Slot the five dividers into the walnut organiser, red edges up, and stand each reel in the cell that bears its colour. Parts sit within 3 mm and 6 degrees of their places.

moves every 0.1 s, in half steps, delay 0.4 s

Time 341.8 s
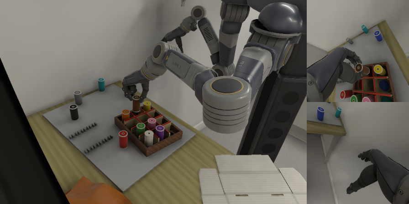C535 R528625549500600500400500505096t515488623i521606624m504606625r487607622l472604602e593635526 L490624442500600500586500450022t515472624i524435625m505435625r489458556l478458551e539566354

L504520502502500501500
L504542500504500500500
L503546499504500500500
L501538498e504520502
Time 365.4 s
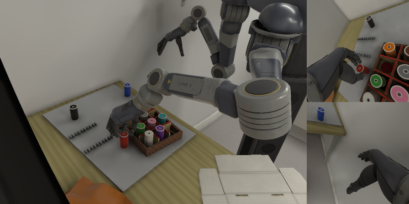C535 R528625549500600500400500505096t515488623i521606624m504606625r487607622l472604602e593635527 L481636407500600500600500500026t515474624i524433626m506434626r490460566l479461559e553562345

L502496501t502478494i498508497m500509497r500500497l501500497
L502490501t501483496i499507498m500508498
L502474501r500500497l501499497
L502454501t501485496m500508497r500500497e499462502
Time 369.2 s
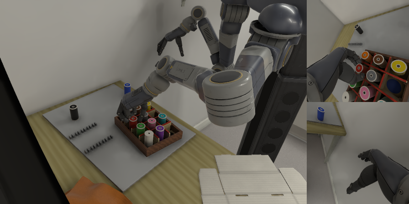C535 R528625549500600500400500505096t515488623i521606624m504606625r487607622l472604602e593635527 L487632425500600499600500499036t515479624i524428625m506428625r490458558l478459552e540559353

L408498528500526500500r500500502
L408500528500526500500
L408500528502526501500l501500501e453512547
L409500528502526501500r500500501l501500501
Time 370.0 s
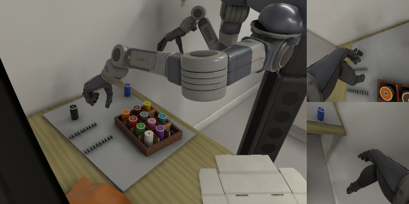C535 R528625549500600500400500505096t515488623i521606624m504606625r487607622l472604602e593635527 L450625436501600500591500459040t515481624i523426625m507426625r490460566l479461559e524557368

L465526511499518502500
L488522502499510502500
L499512497
hold
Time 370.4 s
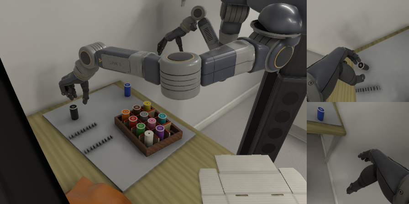C535 R528625549500600500400500505096t515488623i521606624m504606625r487607622l472604602e593635527 L433627441501600500583499444040t515481624i523426625m507426625r490460566l479461559e516567381

hold
hold
hold
hold
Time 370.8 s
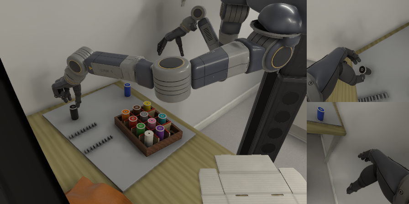C535 R528625549500600500400500505096t515488623i521606624m504606625r487607622l472604602e593635527 L430631442500600500579500439040t515481624i523426625m507426625r490460566l479461559e515570384

hold
L503498499
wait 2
L503510499t500495500i500505500m500505500e498500504
L503522497
L503526497m500505500
L503522499t500496500i500505500m500505500
L502514501t500496500m500505500
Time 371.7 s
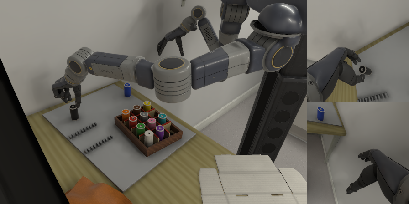C535 R528625549500600500400500505096t515488623i521606624m504606625r487607622l472604602e593635527 L430631442500600500579500439040t515481624i523426625m507426625r490460566l479461559e515570384

Li500505500m500505500
Lt500501500i500505500m500505500
Lt500496499i500502499m500502499
L503496499t501486496i499505498m499505497r500500497l500500498
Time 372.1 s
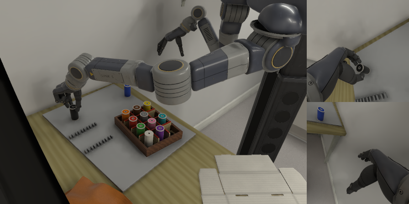C535 R528625549500600500400500505096t515488623i521606624m504606625r487607622l472604602e593635527 L430637442500600500579500439028t515476624i523432625m507433625r490460566l479461559e515573385

L503492499500502500500t502476493i499507497m499507496
L503470499502508501500t502477493i499509497m499509496r500500497l501500497
L504448500502514501500i499510497m500510496r500500497
L517428496500524500500t501483496i499509498m500509497r500500497l501499498e500472489
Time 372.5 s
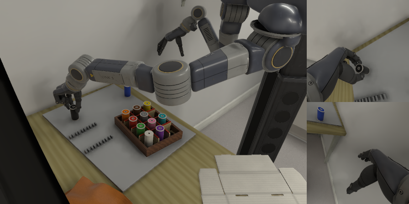C535 R528625549500600500400500505096t515488623i521606624m504606625r487607622l472604602e593635527 L430637442500600500579500439025t515476624i524435625m507436625r490460566l479461559e515573385

L533418495500532500500t501486497i499507499m500507498r500500497l500500498e508466477
L558434486500534500500t501485496i498508498m500508497r500500497l500500498
L585462480500534500500t502482495i498509498m500509497l500500498
L600484476500534500500t502480494i498510497m500510496r500499497l500499498e545502432
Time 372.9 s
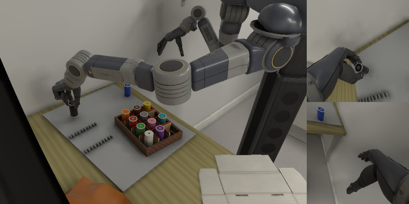C535 R528625549500600500400500505096t515488623i521606624m504606625r487607622l472604602e593635527 L431629442500600500574500433022t515472624i524435625m506435625r490460562l479461556e515569383

L605496473500532500500t502479494i499511497m499511496l500499498e550508434
L607500474501530498500t502479493r500499498e555514439
L608500477501530498500r500499498l500499499e557514444
L608502477499530497500e553514453
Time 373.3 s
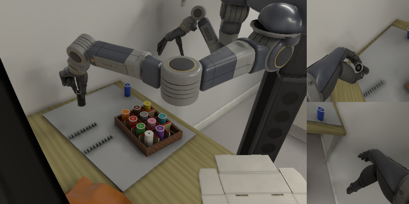C535 R528625549500600500400500505096t515488623i521606624m504606625r487607622l472604602e593635527 L445617438499600500554500416023t515473624i523435625m506435625r490460559l479460553e523566370

L606502476499532497500e556514457
L606500476501532498500i498511496r500498499e556512461
L608500477501530498500e560510463
L609502475501530498500e563512466
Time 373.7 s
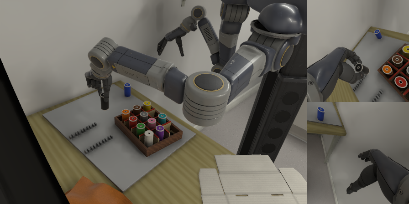C535 R528625549500600500400500505096t515488623i521606624m504606625r487607622l472604602e593635527 L468617433499600500533500406022t515472624i524435625m506435625r490459557l478459552e535569357

L606500476501530498500e563512470
L606500476499530497500e564510473
L605502478499530497500e561510479
L593512481501530498500e557514483
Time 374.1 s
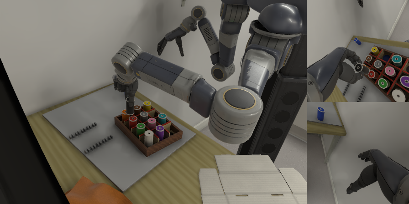C535 R528625549500600500400500505096t515488623i521606624m504606625r487607622l472604602e593635528 L494617427499600500508500400022t515472624i524435625m505435625r490457556l478458551e549571348

L574524484500528500500
L543528490500522500500
L517526496499512497500
L504516500499506497500t501483495i498509497m501509496l500500499
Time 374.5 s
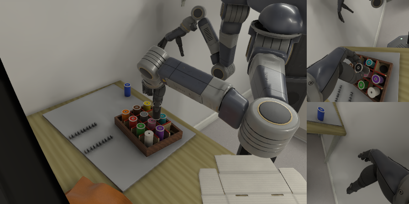C535 R528625549500600500400500505096t515488623i521606624m504606625r487607622l472604602e593635527 L516618421499600500485500401022t515472624i524435625m505435625r490457556l478458551e563574343

Lt501487496i498508498m501507497
hold
Lt501486496i499507498
L502504501
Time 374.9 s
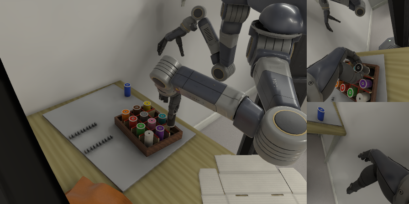C535 R528625549500600500400500505096t515488623i521606624m504606625r487607622l472604602e593635527 L521624420500600500474500403022t515472624i524435625m505435625r490457556l478458551e566577343

L504522502
L503542503
L501546503e503516503
L502540501
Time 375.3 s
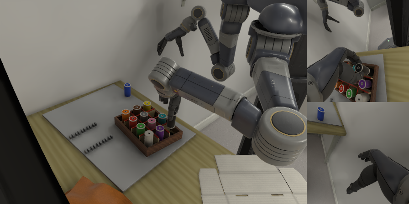C535 R528625549500600500400500505096t515488623i521606624m504606625r487607622l472604602e593635527 L521624420500600500473500404023t515473624i524435625m507436625r490457556l478458550e566577343

L503526499t502484496i498508498
L502514501
hold
hold
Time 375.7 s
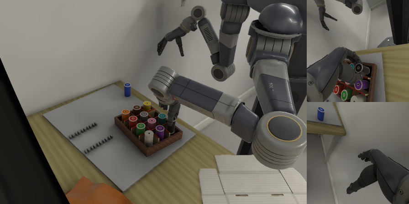C535 R528625549500600500400500505096t515488623i521606624m504606625r487607622l472604602e593635527 L521632420500600500473500404023t515473624i524435625m507436625r490457556l478458550e567581344

L502500501
hold
hold
hold
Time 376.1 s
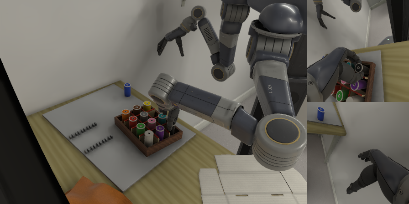C535 R528625549500600500400500505096t515488623i521606624m504606625r487607622l472604602e593635527 L521635420500600500474500404023t515473624i523435625m507436625r490457556l478458550e567582344

L502502501t501492498i499504499m500504499
Lt500500499i500501500m500501500
L503502499t500502500i500498500m500498500
Lt500502500i500497500m500497500
L502498501t500503500i500496500m500496500
L502490501t500506500i500493500m500492500r500501502l500501501
L501472503t500504500r500504504l501502505
L496458509r500501505l501501504
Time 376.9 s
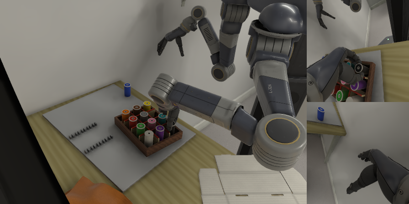C535 R528625549500600500400500505096t515488623i521606624m504606625r487607622l472604602e593635527 L522636420500600500473500404027t515476624i523433625m507434625r490457556l478458550e567582344

L479456534r500501503l501502504
L460464563i500499500r500499505l500501504e414478522
L447480582l500501504
L442494588l500499503
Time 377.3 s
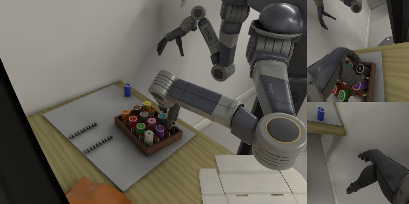C535 R528625549500600500400500505096t515488623i521606624m504606625r487607622l472604602e593635527 L520629422500600500474500404039t515480624i523427625m507426625r490459560l478460554e566580344

L444498589r500500502l501500502
L445498587e411494564
L445500587e418490569
L442500588r500501501e424492574
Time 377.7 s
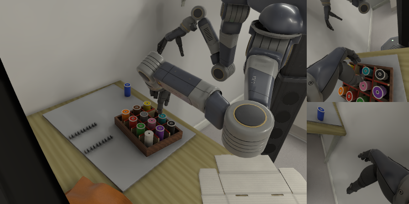C535 R528625549500600500400500505096t515488623i521606624m504606625r487607622l472604602e593635527 L510626437501600500473500404039t515480624i523426625m507426625r490459564l478461558e545578352

L442498588e433498580
L443498587e439496585
L445500587e447492588
L446500585
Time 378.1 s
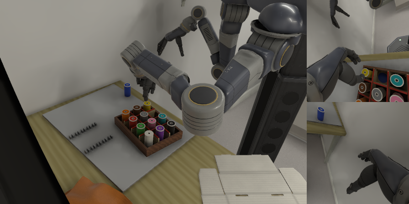C535 R528625549500600500400500505096t515488623i521606624m504606625r487607622l472604602e593635527 L497626457501600500473500404039t515480624i523426625m507426625r490459565l479461560e527576367

L449508578
L457518564
L474524539
L490524513
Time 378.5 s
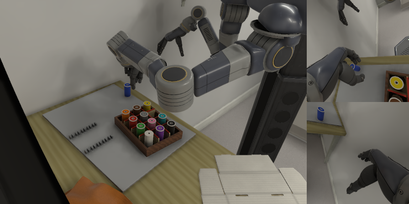C535 R528625549500600500400500505096t515488623i521606624m504606625r487607622l472604602e593635527 L484626476501600500473500404039t515480624i523426625m507426625r490460566l479461560e514575387

L498514499
hold
hold
hold
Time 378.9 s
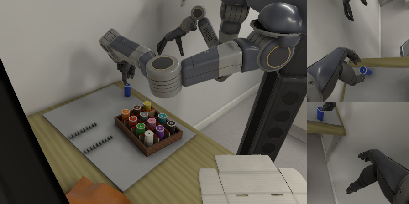C535 R528625549500600500400500505096t515488623i521606624m504606625r487607622l472604602e593635527 L478631486501600500473500404039t515480624i523426625m507426625r490460566l479461560e511577399

L503512499t500497501i500504500m500504500
L502524496t500496501i500505500m500505500e502506501
L502526496
L501520498t500495500i500505500m500505500
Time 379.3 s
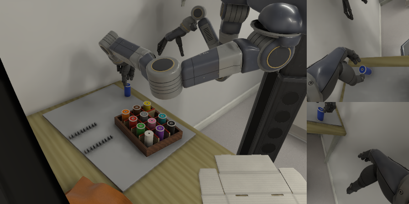C535 R528625549500600500400500505096t515488623i521606624m504606625r487607622l472604602e593635527 L477631486500600500474500404039t515480624i523426625m507426625r490460566l479461560e511578399

L503514499t500495500i500505500m500505500
L503506499t500495500m500505500
Lt500499500i500505500m500505500
Lt501492498i500503499m500503499r500500499
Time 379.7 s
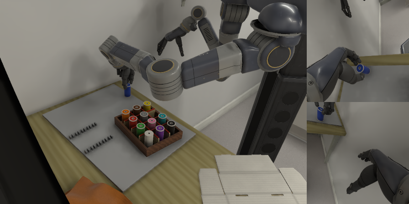C535 R528625549500600500400500505096t515488623i521606624m504606625r487607622l472604602e593635527 L477637486500600500474500404028t515475625i523432625m507432625r490460566l479461560e512580399

L503498499t501483495i499507498m499506497r500500497l500500498
L503492499t502475492i499509497m499509496l501500497
L503472499m499510496r500500497
L503452497i498512497m500511496r500500497l501499497
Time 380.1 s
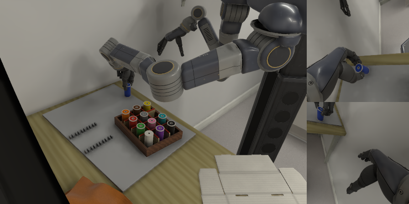C535 R528625549500600500400500505096t515488623i521606624m504606625r487607622l472604602e593635527 L477637486500600500474500404024t515474625i524435625m507435626r490460565l479461559e512580399

L509430489e497466481
L517418477r500500497l500500498e498454469
L530434452r499500497l500500498
L546460428
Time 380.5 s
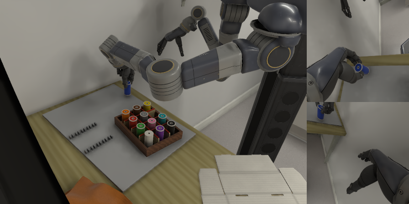C535 R528625549500600500400500505096t515488623i521606624m504606625r487607622l472604602e593635527 L478630485500600500473500404022t515472624i524435625m506435625r491460562l480461556e511578398

L553480416r500499497l500499498
L555494413e546506413
L556500415e551504417
L556500415r499499499l500499499e558508421
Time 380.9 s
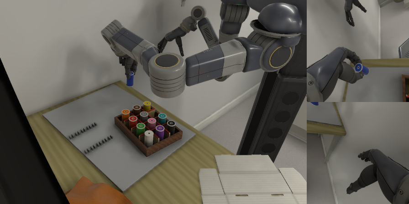C535 R528625549500600500400500505096t515488623i521606624m504606625r487607622l472604602e593635527 L485618474499600500474500404022t515472624i523435626m506435625r490460559l479460553e514571386

L556500415e561508428
L555502419e569510432
L549512427i499512496r500498499l500499499e565512445
L538524442
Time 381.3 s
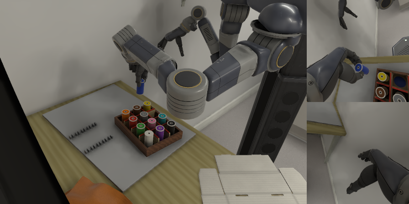C535 R528625549500600500400500505096t515488623i521606624m504606625r487607622l472604602e593635527 L496618457500600500474500404022t515472624i523435626m506435625r490459557l479460552e526573367

L521528467
L509524489
L503514499
hold
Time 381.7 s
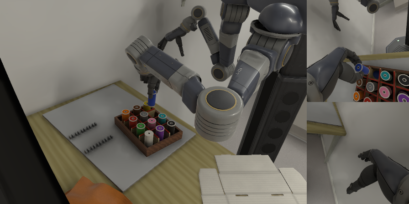C535 R528625549500600500400500505096t515488623i521606624m504606625r487607622l472604602e593635527 L506620441500600500474500404022t515472624i524435625m506435625r490457556l478458551e540576355

hold
hold
L502520501
L500544500501500498500
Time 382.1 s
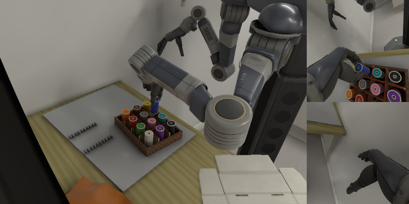C535 R528625549500600500400500505096t515488623i521606624m504606625r487607622l472604602e593635527 L507624440500600500474500404022t515472624i524435625m507435625r490457556l478458551e542578354

L500548500t504477493e502520505
L500540500
L502526501
L503514499
L503506499
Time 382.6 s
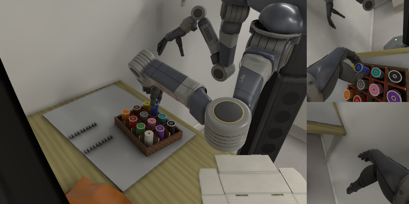C535 R528625549500600500400500505096t515488623i521606624m504606625r487607622l472604602e593635527 L507630439501600500474501404022t515472624i524435625m507435625r490457556l478458551e543581355

hold
hold
L502500501t501488497i499506498m500505498
L502502501t499500500i500501500m500501500
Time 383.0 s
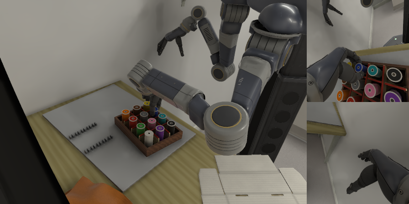C535 R528625549500600500400500505096t515488623i521606624m504606625r487607622l472604602e593635527 L507635439501600500473501404022t516472624i524435625m507435625r490457556l478458551e543583355

Lt500501500i500498500m500499500
Lt500502500i500497500m500497500
L502498501t500503500i500496500m500496500
L502492501t500507500i500492500m500492500r500501502l500501501
L502476501500498500500r500503503l501503503
L500460504i499496500r500501505l500501504
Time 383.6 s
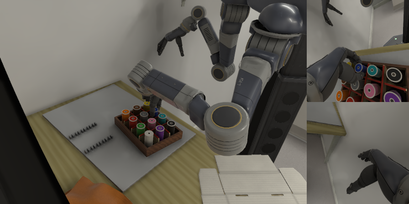C535 R528625549500600500400500505096t515488623i521606624m504606625r487607622l472604602e593635527 L507636439501600500474501404026t515475625i525433625m507433625r490457556l478458551e543584355

L491446520500496500500t500501500r500501503l500501503e475470507
L483440539500494500500r500499505l500499504e460464518
L474450554500494500500r500501505l501501505e446468533
L470462563500494500500r500501505l501501504
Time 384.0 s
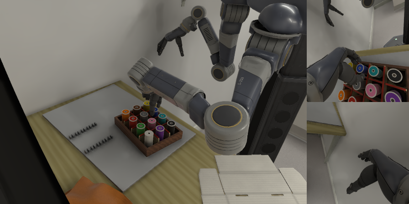C535 R528625549500600500400500505096t515488623i521606624m504606625r487607622l472604602e593635527 L506629440501600500475501403040t515481625i524426625m507426625r490459560l478460554e543582355

L470466565499494502500
L470466565499494502500
L470466565499494502500
L469468563501494503500e455472555
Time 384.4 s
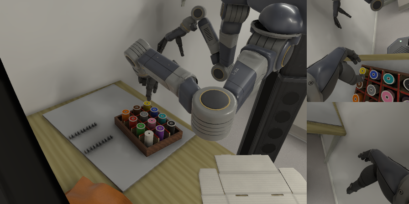C535 R528625549500600500400500505096t515488623i521606624m504606625r487607622l472604602e593635527 L500619453501600500479500402040t515481625i524426625m507425625r490460565l479461559e532575361

L469470561502494501500
L474472554500494500500
L483478540
L490486524501498503500
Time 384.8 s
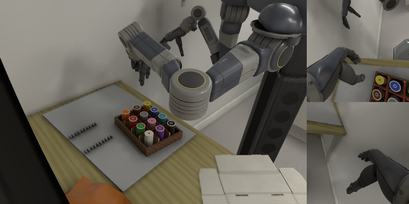C535 R528625549500600500400500505096t515488623i521606624m504606625r487607622l472604602e593635527 L494613465500600500483500401040t515481625i524426625m507425625r490460566l479461559e521569372

L495492511
hold
L503500499
hold
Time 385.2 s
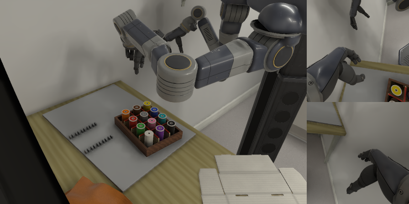C535 R528625549500600500400500505096t515488623i521606624m504606625r487607622l472604602e593635527 L489608475500600500486500401040t515481625i524426625m507425625r490460566l479461559e516566381

hold
hold
hold
hold
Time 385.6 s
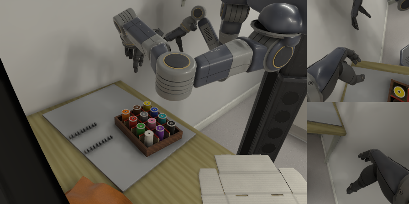C535 R528625549500600500400500505096t515488623i521606624m504606625r487607622l472604602e593635527 L489608475500600500486500401040t515481625i524426625m507425625r490460566l479461559e516566381

hold
hold
hold
hold
